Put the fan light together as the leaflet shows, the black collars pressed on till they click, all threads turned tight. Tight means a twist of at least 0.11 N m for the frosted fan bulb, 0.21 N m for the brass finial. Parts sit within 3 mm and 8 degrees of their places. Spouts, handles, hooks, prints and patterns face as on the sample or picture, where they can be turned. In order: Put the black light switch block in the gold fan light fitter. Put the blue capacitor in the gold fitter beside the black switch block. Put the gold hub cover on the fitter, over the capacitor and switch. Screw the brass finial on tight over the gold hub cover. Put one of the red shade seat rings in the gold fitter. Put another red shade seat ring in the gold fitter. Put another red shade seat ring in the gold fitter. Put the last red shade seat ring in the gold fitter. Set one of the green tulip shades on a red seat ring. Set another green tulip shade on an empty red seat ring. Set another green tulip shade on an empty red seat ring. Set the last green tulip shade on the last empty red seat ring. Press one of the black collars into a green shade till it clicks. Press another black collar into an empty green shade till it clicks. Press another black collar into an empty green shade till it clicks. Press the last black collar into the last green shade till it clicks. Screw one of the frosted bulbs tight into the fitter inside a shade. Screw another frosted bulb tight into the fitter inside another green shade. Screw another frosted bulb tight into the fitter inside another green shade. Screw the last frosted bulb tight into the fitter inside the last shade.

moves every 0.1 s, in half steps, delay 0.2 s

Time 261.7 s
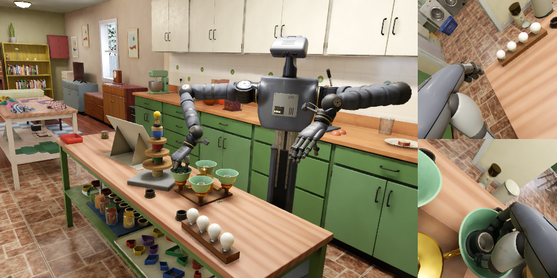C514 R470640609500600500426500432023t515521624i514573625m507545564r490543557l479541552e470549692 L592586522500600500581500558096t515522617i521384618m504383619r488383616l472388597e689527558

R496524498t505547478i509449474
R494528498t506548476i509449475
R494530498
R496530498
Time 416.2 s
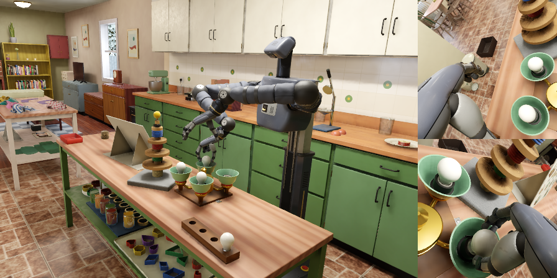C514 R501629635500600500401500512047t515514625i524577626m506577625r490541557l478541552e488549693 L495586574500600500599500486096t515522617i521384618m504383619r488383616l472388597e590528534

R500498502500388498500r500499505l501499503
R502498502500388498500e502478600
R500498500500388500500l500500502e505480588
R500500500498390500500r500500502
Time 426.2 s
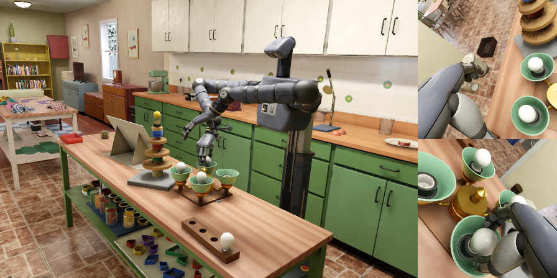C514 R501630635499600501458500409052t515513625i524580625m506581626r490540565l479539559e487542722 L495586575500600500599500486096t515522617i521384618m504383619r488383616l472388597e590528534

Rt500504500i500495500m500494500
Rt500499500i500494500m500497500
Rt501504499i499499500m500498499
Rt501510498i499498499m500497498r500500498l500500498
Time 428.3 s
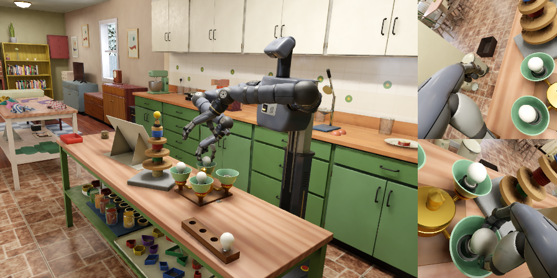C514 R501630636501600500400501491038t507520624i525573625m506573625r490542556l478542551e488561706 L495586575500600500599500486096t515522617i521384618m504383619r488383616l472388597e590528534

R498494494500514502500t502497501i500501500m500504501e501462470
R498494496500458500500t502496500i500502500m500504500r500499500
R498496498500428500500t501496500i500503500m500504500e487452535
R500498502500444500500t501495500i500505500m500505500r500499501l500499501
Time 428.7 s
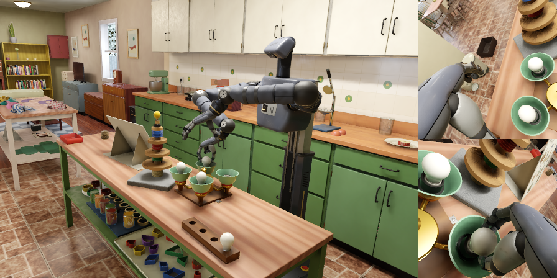C514 R501630636500600500406500535040t507519624i525574625m506574626r490542556l478542551e489555693 L495586574500600500599500486096t515522617i521384618m504383619r488383616l472388597e590528534

R500500502500476500500t504495501i500505500m500505500r500500503l501498503
R500500500500494500500t505497501i499504500r500499503l501497503
Rt505499500r500499507l501499505
Rr500499505
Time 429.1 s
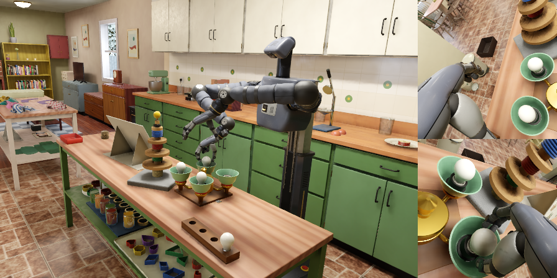C514 R501630635500600500400500499052t509513624i525579625m506580626r490542557l478540552e487549698 L495586575500600500599500486096t515522617i521384618m504383619r488383616l472388597e590528534

Rt502506500i500495500m500494500r500500506l500500505
Rl500500503
Rt501505500i500495500m500494500
Rt501499500i500495500m500494500
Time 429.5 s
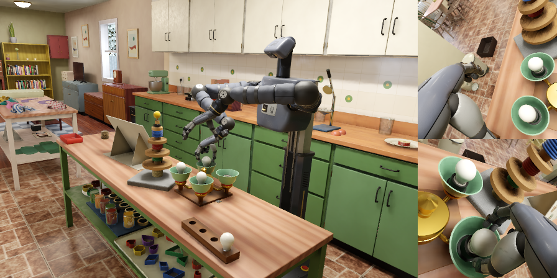C514 R501630635500600500400500499052t514513624i524580625m506580626r490540564l479539558e487549698 L495586574500600500599500486096t515522617i521384618m504383619r488383616l472388597e590528534

Ri500495500m500494500
Rt500501500i500499500m500498499
Rt501509499i499497499m500496498r500500499l500500499
Rt501516498i499494499m500494498r500500497l500500497
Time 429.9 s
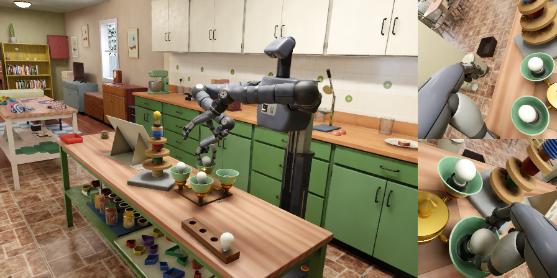C514 R501630635500600500400500499044t515515625i524574626m506573626r490541566l479539560e487549698 L495586574500600500599500486096t515522617i521384618m504383619r488383616l472388597e590528534

R502500500500502500500t501518497i499492498m500491497l501500497
R500498500500510500500r500500497
R500498500500520500500t501517497i499490498m499489497r499500497l501501497
R500498500500524500500
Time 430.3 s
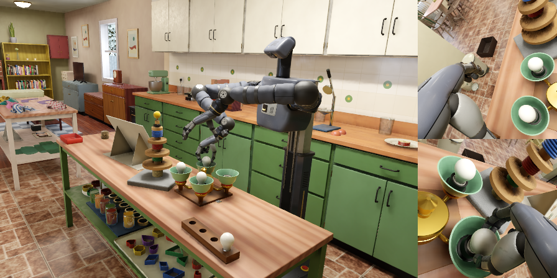C514 R501630635500600500400500500041t515518624i524573625m507573625r491541564l479539557e487549698 L495586575500600500599500486096t515522617i521384618m504383619r488383616l472388597e590528534

R500498500500524500500t504517497i499491499r500500497l500500498
R500498502500524500500t506518497r500501497l500500498
R502498502500524500500
R500498502500526500500t509518497r500501497l500501498
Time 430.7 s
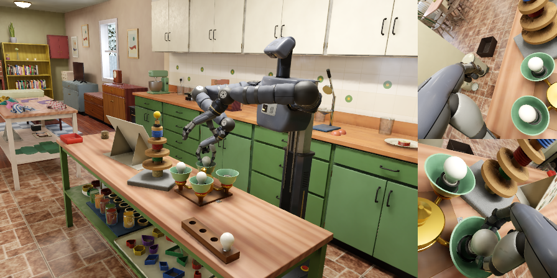C514 R501630635500600500401500516040t510518624i525572625m506573625r490541560l479540554e488551695 L495586574500600500599500486096t515522617i521384618m504383619r488383616l472388597e590528534

R500498500500524500500
Rt511517497m500491497r500501498
Rt511518497l500501499
R500496498
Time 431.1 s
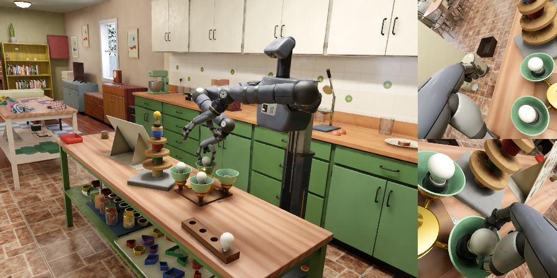C514 R501630636500600500405500532038t510518624i525572625m506572625r490542557l478541552e489553693 L495586575500600500599500486096t515522617i521384618m504383619r488383616l472388597e590528534

Rt512518497r499501499
Rt508511499i498494499m500494499r500501500
Rt502503500i500499500m500499500r501500500
Rt500499500i500501500m500501500r500499500
Rt500498500i500502500m500502500
Rt500497500i500503500m500503500
Rt501495500i500506500m500506500r500500501l500499501
Rt503495500i499507500m500508499r500498503l500500503
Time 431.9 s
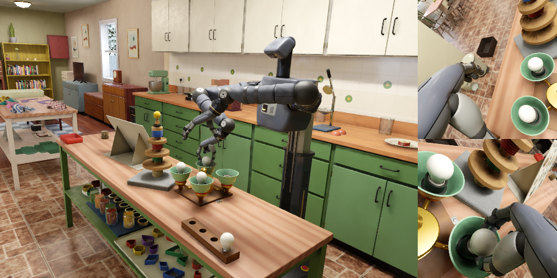C514 R501630635500600500405500532043t509516624i525574626m506574626r490542556l478542551e489553693 L495586575500600500599500486096t515522617i521384618m504383619r488383616l472388597e590528534

Rt504498500m500505499r500499506l500499503
Rt504500500i499502499r500499504l501497504
Rl501498505
Rr500500502
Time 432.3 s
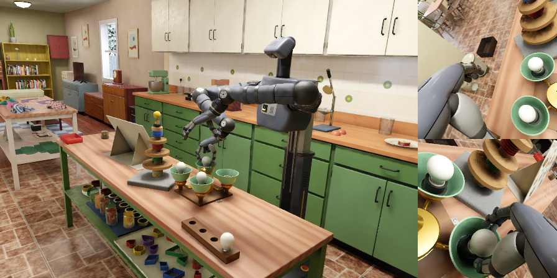C514 R501630635500600500405500533055t512511624i524581626m506581625r490540560l478541554e489553692 L495586575500600500599500486096t515522617i521384618m504383619r488383616l472388597e590528534

Rl500501503
Rr500500502l500500502
Rr500500502
Rr500500502
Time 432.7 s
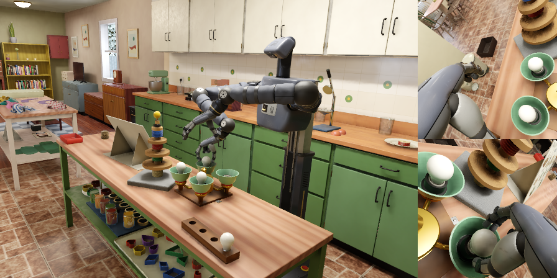C514 R501630635500600500405500533055t514512624i524582625m506582625r490540563l478539559e489553692 L495586575500600500599500486096t515522617i521384618m504383619r488383616l472388597e590528534

Rr500500502
Lt500499501i501502502m500501501r500504501
Lt500495503i502505504m501504502r499525503l500510506
Lt500492504i502509505m502507504r501565485l504545508
Lt500491505i502509505m502508505r502567460l507568484
Lt500494503i501505503m501506504r502542454l505555457
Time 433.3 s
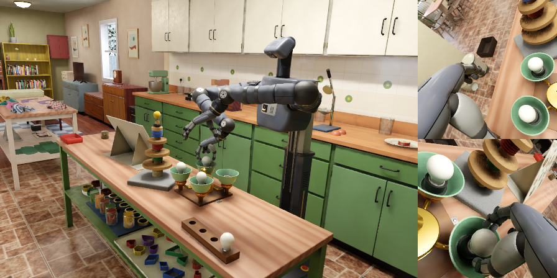C514 R501630635500600500405500533055t514512624i524582625m506582625r490540566l478539560e489553693 L495586575500600500599500486096t515521618i522386620m504385620r487392618l472391599e590528534

Lr502512471l503523457
Lr501502490l501502477
Lr500501494
R500496500 L502502498500498500500t500492502i500506501m500506500r500500495
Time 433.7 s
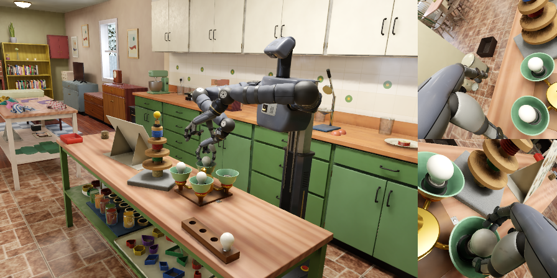C514 R501630635500600500405500533055t514512624i524582625m506582625r490540566l478539560e489553693 L495586575500600500599500486096t515513623i524395624m506393625r490460573l479462567e590528534

R500486500 L504506488500494500500t500485502i500512501m500512500l500500499
R500476500 L507512476500490500500t500486501m500511500
R502468500e500462492 L512522457500482500500i500505498m500511500
R500460502e498448496 L518532441500476500500i500506499m500511500
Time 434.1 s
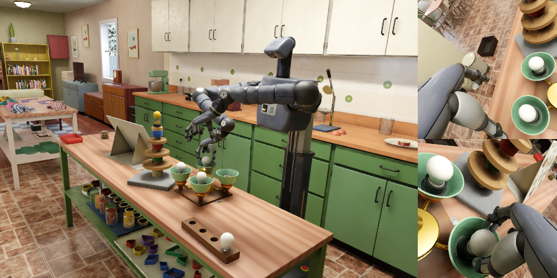C514 R501629635500600500405500533055t514512624i524582625m506582625r490540566l478539560e489553693 L495586574500600500599500488089t515505624i523403627m506400626r490460567l479461560e590528534

R492450506e496450510 L523540425500470500500i500508500m500510500
R483440515500498500500e495450526 L525544415500466500500t500498498i500505500m500505500
R471428525500492500500e494446548 L525546413500466500500t500500499i501500500m500501500
R461422534500486500500 L525546413500466500500t500496500i500502500m500504499r500500498l500500499
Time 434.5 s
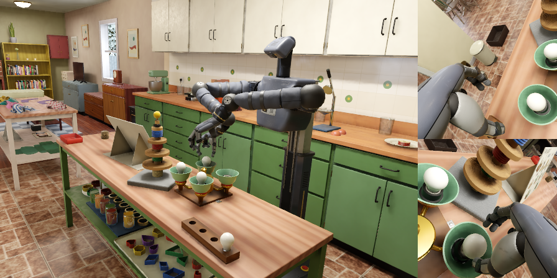C514 R500620636500600500405500532055t514512624i524582625m506582625r490540566l478539560e488544693 L499593562500600500600500504067t515496625i523413626m506414626r490460567l479461560e596531531

R458422540500478500500 L525548413498468500500t500496500i500502500m501501500r500500499l500501500
R458424540502472500500 L525548413498470500500t500495500m500502500l500500499
R459432538502468500500 L526548411500470500500t500499500m500499500r500500501l500500501e524516495
R461442534500466500500 L526546411500472500500t500499500e518512497
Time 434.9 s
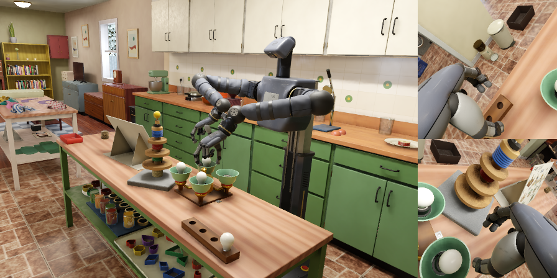C514 R493604642500600499403500523055t514512624i524582625m506582625r490540566l478539560e487532707 L504603543500600500596500529060t515492624i524416626m506418625r490460565l479461559e604536529

R463452531500466500500 L524546411498474500500
R467458529500466500500e517496583 L524548411498474500500
R469460527500466500500e517504579 L524548411500476500500
R471468527500468500500e521502571 L524548411500478500500
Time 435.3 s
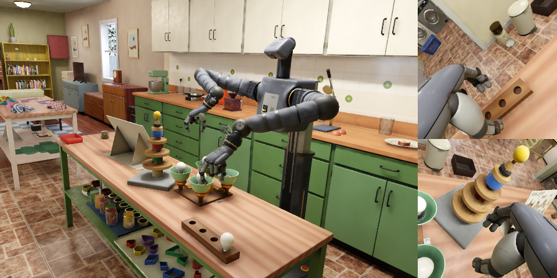C514 R484592650500600500400500498055t514512624i524582625m506582625r490540566l478539560e490525727 L510613524500600500588500548059t515490624i524417626m506417625r490460566l479461560e608540528

R477474523500472500500 L524548411500480500500
R481478517500476500500 L524546411498480500500
R486484511500482500500 L525546413498482500500
R492492506500490500500 L523544419500484502500
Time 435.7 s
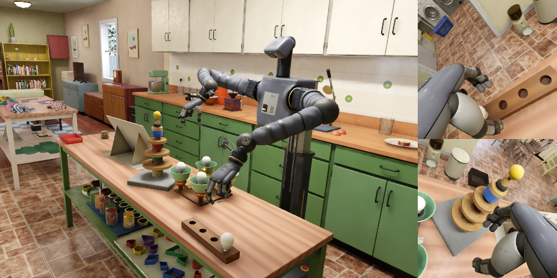C514 R478584655500600500403500475055t514512624i524582625m506582625r490540566l478539560e494525742 L515623505500600501578499562059t515490624i524417626m506417625r490460566l479461560e608544528

R498496502 L521538429500486502500
R500498500500498500500 L516528443498490500500
L510520462498494500500
L507512476
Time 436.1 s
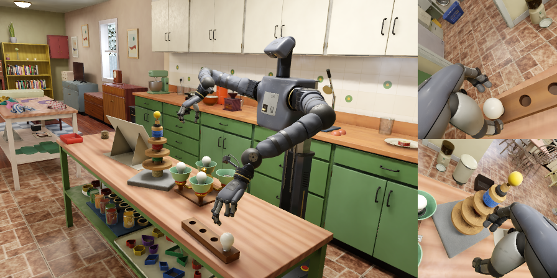C514 R476582657500600500406500467055t514512624i524582625m506582625r490540566l478539560e496526746 L520633487500600501570500571059t515490624i524417626m506417625r490460566l479461560e606549529

R500500502 L504504488500498500500
R500500502
hold
hold
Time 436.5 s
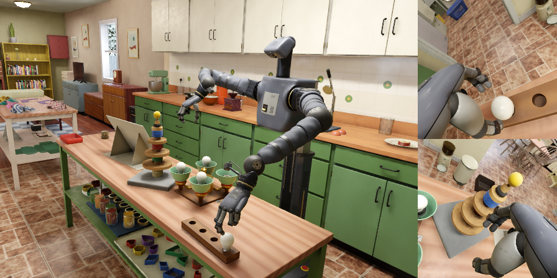C514 R476582657500600500406500466055t514512624i524582625m506582625r490540566l478539560e496526746 L522636481500600500568500573059t515490624i524417626m506417625r490460566l479461560e604551529

hold
hold
L498500502
hold
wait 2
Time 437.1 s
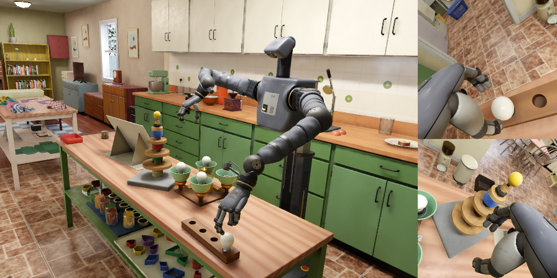C514 R476582657500600500406500466055t514512624i524582625m506582625r490540566l478539560e496526747 L521636481500600500568500573059t515490624i524417626m506417625r490460566l479461560e604551529

L500508500
L500520500
L500534500
L502542500e480514505
L502540500e480514505
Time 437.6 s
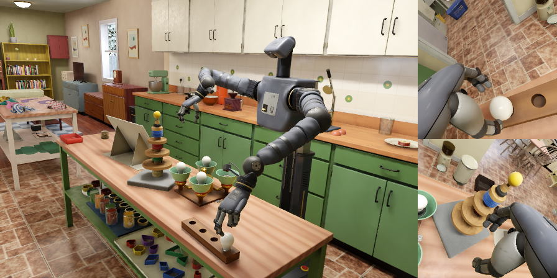C514 R476582657500600500406500466055t514512624i524582625m506582625r490540566l478539560e496526747 L521638481500600500568500573059t515490624i524417626m506417625r490460566l479461560e603552529

L500530500t500496500i500504500m500504500e486516505
L502524502t500495500i500505500m500505500
L500516502498500500500t500495500i500505500m500505500
L500508500t500496500i500505500m500505500
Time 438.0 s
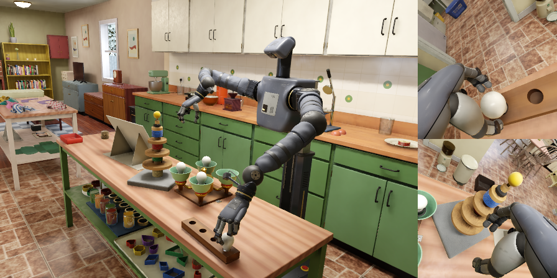C514 R476582657500600500406500466055t514512624i524582625m506582625r490540566l478539560e496526747 L521646481500600500568500573057t515489624i524418626m506418625r490460566l479461560e599556530

L500504500t500496500i500505500m500505500
Lt500496500i500505500m500505500
Lt500496500i500506500m500502500
Lt500501500i500506500m500499500
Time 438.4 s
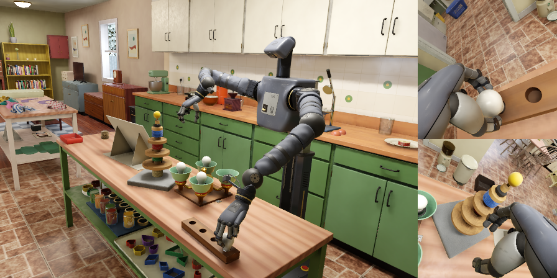C514 R476582657500600500406500466055t514512624i524582625m506582625r490540566l478539560e496526747 L521648481500600500568500573044t515484624i524424626m506424625r490460566l479461560e598557531

Lt500495499i500502499m500502499r500500499l500500499
Lt500488499i499504499m500505499r500500497l500500497
Lt501483497i499505498m500507498l501500497
Lt501485498i499507499r500500497l501499497
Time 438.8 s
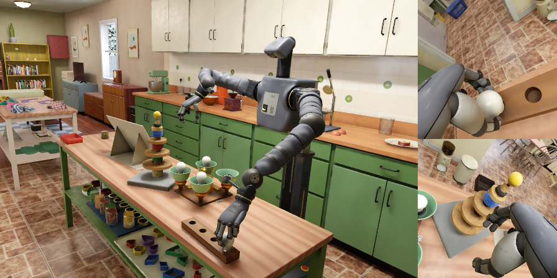C514 R476582657500600500406500466055t514512624i524582625m506582625r490540566l478539560e496526747 L521648481500600500568500573043t515484624i524428626m506426625r490460566l479461560e598557531

Lt501488498m500507499r500500497l501499497
Lt501490499i500506499m500506499r500500497
L500490500r500500497l500500498
L500476500r500500497l500500498
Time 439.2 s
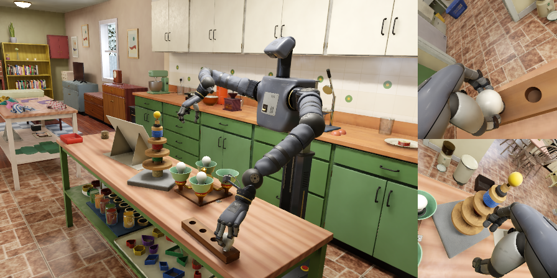C514 R476582657500600500406500466055t514512624i524582625m506582625r490540566l478539560e496526747 L521648481500600500568500573040t515481624i524427625m506426625r490460562l479460556e598557531

L500464502t501489498l500500498
L500460508500502500500
L501464530500506500500i499505499r500499498l500499498
L500470554500512500500
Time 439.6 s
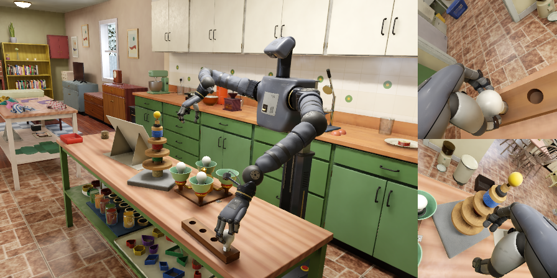C514 R476582657500600500406500466055t514512624i524582625m506582625r490540566l478539560e496526747 L521644481500600500568500573040t515482625i524428625m506427625r491460559l479460553e600555530

L501474578500518500500
L502476594502522500500r499498499l500499500e542476494
L504476602502522500500e534482495
L504478602502522500500t501487498i499507499m500507498e530486497
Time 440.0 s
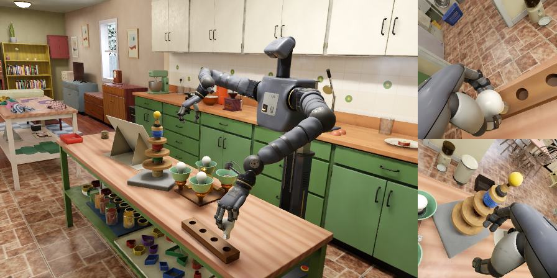C514 R476582657500600500406500466055t514512624i524582625m506582625r490540566l478539560e496526747 L522637492500600499574501568040t516482624i524428625m506427625r491459557l479459551e608550528

L504476602500524500500t501485498r500499499
L504472600500524500500i499508499m500508498
L506472600502526498500t501485497
L506470598502526498500
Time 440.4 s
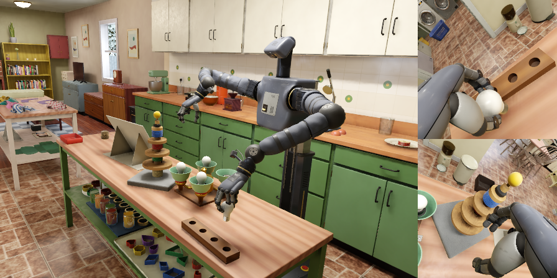C514 R476582657500600500406500466055t514512624i524582625m506582625r490540566l478539560e496526747 L522632514499600499584501554040t516482624i524428625m506427625r490458556l478458551e615547528

L506468598500526500500
L506470600500526500500e504486498
L506470600502526500500
L506470600502526500500t501487498i499506498m500507498
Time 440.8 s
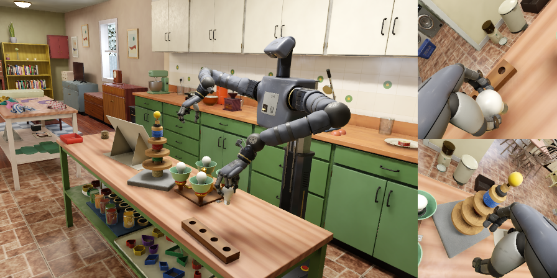C514 R476582657500600500406500466055t514512624i524582625m506582625r490540566l478539560e496526747 L523626535500600499593500538039t516482624i524428626m506427625r490457556l478458551e619546528

L506472600500526500500t501489499i499506499m500506499
L506474600500528500500i499505499
L506478600502528498500
L506482602502528498500e462488502
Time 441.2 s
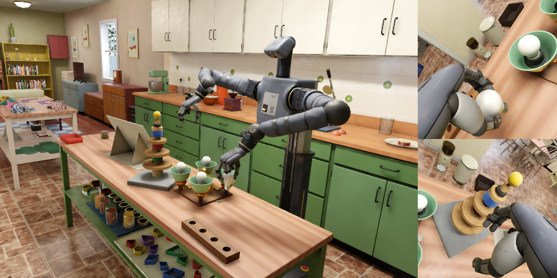C514 R476582657500600500406500466055t514512624i524582625m506582625r490540566l478539560e496526747 L525619556499600499598501519040t516482624i524428625m506427625r490457556l478458551e618544528

L506486602500530500500
L506494602500530500500
L506504602502530500500
L504512598502528500500e432508513
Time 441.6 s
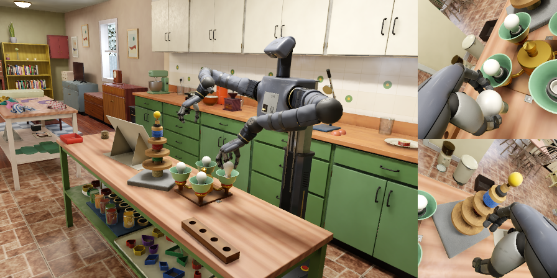C514 R476582657500600500406500466055t514512624i524582625m506582625r490540566l478539560e496526747 L526615578500600499600500498040t516482625i524428625m506427626r490457556l478458551e610542528

L503520580500524500500
L502524562500520500500
L502524542502514500500
L501518526502510500500
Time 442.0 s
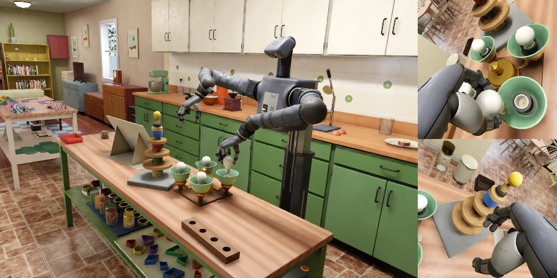C514 R476582657500600500406500466055t514512624i524582625m506582625r490540566l478539560e496526747 L527618598500600499597500477040t516482625i524428625m506427626r490457556l478458551e597544530

L503510514500506500500
hold
hold
hold
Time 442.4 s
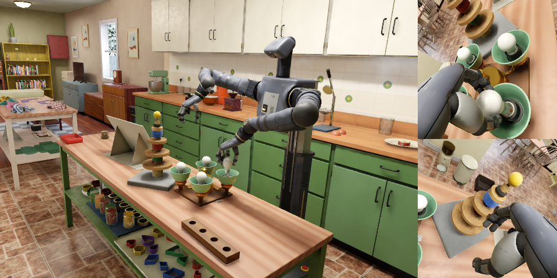C514 R476582657500600500406500466055t514512624i524582625m506582625r490540566l478539560e496526747 L527621604500600500595500470040t516482625i524428625m506427626r490457556l478458551e591547532

L500502500
L500506500t500489498m500506498
L500510502498500500500
L500510502496500500500
L500510502
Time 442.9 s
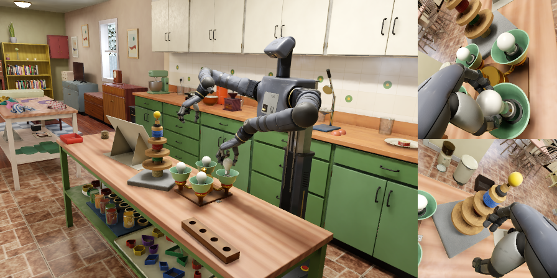C514 R476582657500600500406500466055t514512624i524582625m506582625r490540566l478539560e496526747 L527622604500600500595500469040t516482625i524428625m506427626r490457556l478458551e591548532

L500510502498500500500
L500510500
L500510500
L500510500
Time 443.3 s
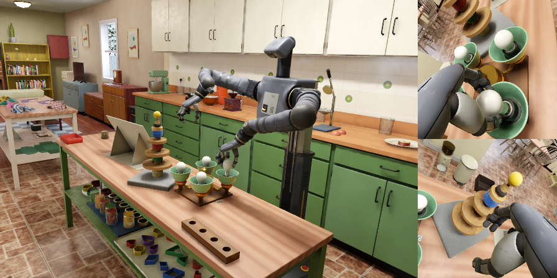C514 R476582657500600500406500466055t514512624i524582625m506582625r490540566l478539560e496526747 L527624605500600498595499469040t516482624i524428625m506427625r490457556l478458551e590549532

L500510500
L500510500
L502510500
L502508500
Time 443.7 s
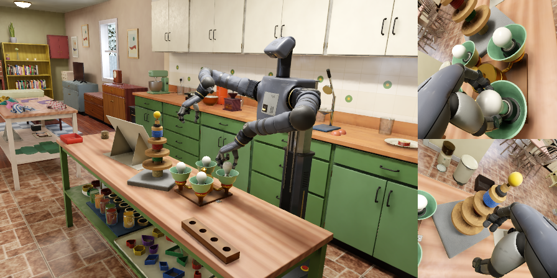C514 R476582657500600500406500466055t514512624i524582625m506582625r490540566l478539560e496526747 L527627605500600497595499469040t516482624i524428625m506427625r490457556l478458551e589551533

hold
L500502500
Lt500486498i500506499m500506498
Lt500485497m500507498
